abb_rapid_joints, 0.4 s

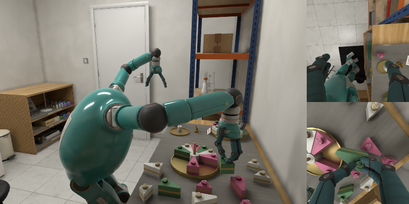R joints 113 109 -80 93 106 -96 86, 437 -516 144, 0 -1 -100, 25 -97 1, 11, tips 0 -14 145, 12 14 146, -12 14 146. L joints 148 94 -84 106 -57 113 12, 394 316 295, 0 1 -100, 80 -60 0, 126, tips 0 75 145, 12 -74 147, -12 -74 147. Torso joints 397. Base. Camera -13 -1105 541, 25 93 -25, 96 -26 -1
T_ROB_R: MoveAbsJ [112.6,109.2,-80.4,93.5,105.6,-95.7,86.2], vmax, fine, tool0;
T_ROB_R: g_MoveTo 11.0;
T_ROB_R: Set_thumb [0.0,-14.2,144.5];
T_ROB_R: Set_index [11.5,14.0,145.7];
T_ROB_R: Set_middle [-11.5,14.0,146.5];
T_ROB_L: MoveAbsJ [147.7,94.2,-84.3,106.1,-57.5,113.3,12.0], vmax, fine, tool0;
T_ROB_L: g_MoveTo 126.1;
T_ROB_L: Set_thumb [0.0,75.1,145.4];
T_ROB_L: Set_index [11.5,-74.1,146.5];
T_ROB_L: Set_middle [-11.5,-74.1,146.5];
Set_torso [396.8];
Set_base [0.0,0.0,0.0];

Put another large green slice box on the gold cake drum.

T_ROB_R: MoveAbsJ [110.0,108.1,-78.2,106.9,106.5,-91.4,63.0], vmax, fine, tool0;
T_ROB_R: g_MoveTo 0.0;
T_ROB_R: Set_thumb [0.0,-7.4,142.1];
T_ROB_R: Set_index [11.5,9.9,144.3];
T_ROB_R: Set_middle [-11.5,8.8,145.0];
Set_base [0.0,0.1,0.0];
